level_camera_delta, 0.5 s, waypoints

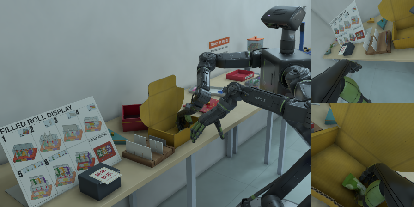R 116 714 1573, 0 100 -1, -76 0 65, 38, tips 15 21 124, 21 73 125, 4 73 125, -13 73 121, -28 75 109. L 185 593 1219, 0 100 1, 100 0 1, 96, tips 15 12 123, 21 -106 124, 4 -106 125, -13 -107 122, -28 -104 102. Base. Camera 740, -2 34 94, 100 5 0

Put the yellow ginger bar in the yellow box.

R501406500500500500501t500500500i500500500m500500500r500500500l500500500 L500500500500500500500
